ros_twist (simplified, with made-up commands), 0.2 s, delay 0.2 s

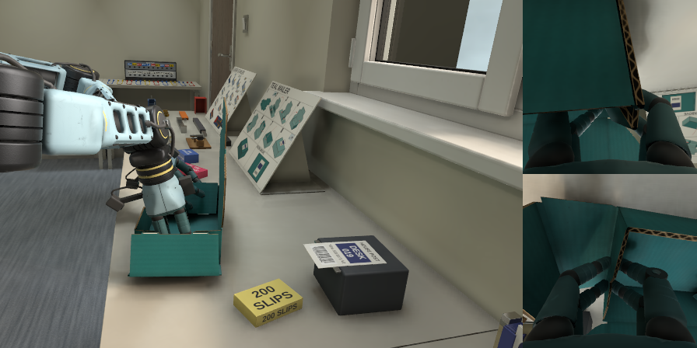R 502 -96 39, 26 -2 -97, 1 100 -2, 0, tips 19 -3 128, 19 10 129, -19 5 126, -19 -8 127. L 551 121 54, 71 -3 -71, 13 99 9, 29, tips 18 19 131, 19 -27 131, -19 -19 131, -19 19 131. Base. Camera 455 -757 397, 27 91 -31, 96 -26 6

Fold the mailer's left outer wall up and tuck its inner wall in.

right_twist: {linear: {x: 0.000, y: 0.000, z: 0.000}, angular: {x: 0.00, y: 0.00, z: 0.00}}
right_gripper: {position: 0.000}
right_thumb: {thumb_x: 0.000, thumb_y: 0.000, thumb_z: 0.000}
right_index: {index_x: 0.000, index_y: 0.000, index_z: 0.000}
right_middle: {middle_x: 0.000, middle_y: 0.000, middle_z: 0.000}
right_ring: {ring_x: 0.000, ring_y: 0.000, ring_z: 0.000}
left_twist: {linear: {x: 0.002, y: -0.002, z: -0.004}, angular: {x: 0.00, y: 0.00, z: 0.00}}
left_gripper: {position: 0.012}
left_thumb: {thumb_x: 0.000, thumb_y: 0.000, thumb_z: 0.000}
left_index: {index_x: 0.000, index_y: 0.014, index_z: -0.001}
left_middle: {middle_x: 0.000, middle_y: 0.000, middle_z: 0.000}
left_ring: {ring_x: 0.000, ring_y: 0.000, ring_z: 0.000}
cmd_vel: {linear: {x: 0.000, y: 0.000}, angular: {z: 0.00}}
